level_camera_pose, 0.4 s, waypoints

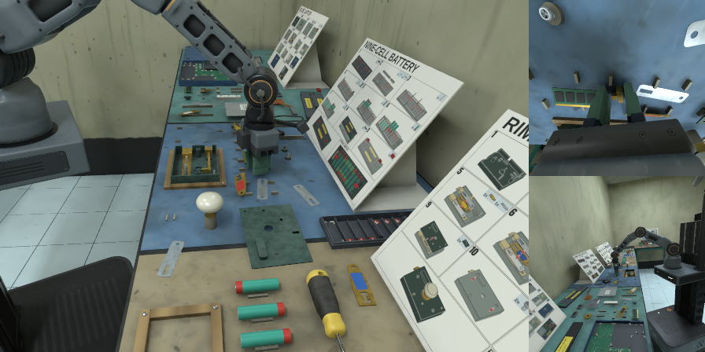R 2 404 723, 0 100 0, 40 0 -91, 24. Base. Camera 1225, 2 51 86, 100 -4 0
R500601431500600500540500409024 B500500500

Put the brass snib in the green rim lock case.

R500601431500600500540500409000
